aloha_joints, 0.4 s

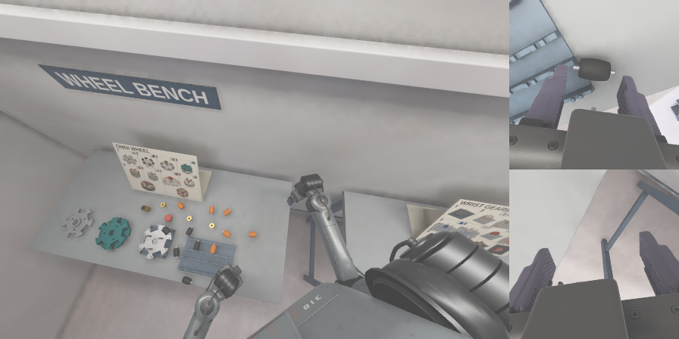R joints -20 -6 17 112 0 -91 -16, 299 -330 982, 0 0 -100, -3 -100 0, 94. L joints -17 28 -46 109 -22 -76 -4, 167 106 917, 1 0 -100, -98 -22 -1, 57. Torso joints 698. Base. Camera 212 -30 1809, 36 -21 -91, -50 -87 0
[-0.297, 0.487, -0.804, 1.900, -0.381, -1.320, -0.072, 0.60, -0.342, -0.112, 0.299, 1.955, -0.006, -1.593, -0.284, 1.00, 0.698, 0.000, 0.000, 0.000]

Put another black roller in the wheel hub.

[-0.129, 0.561, -1.097, 1.820, -0.162, -1.237, -0.025, 0.60, -0.341, -0.112, 0.299, 1.955, -0.006, -1.593, -0.284, 1.00, 0.698, 0.000, 0.000, 0.000]
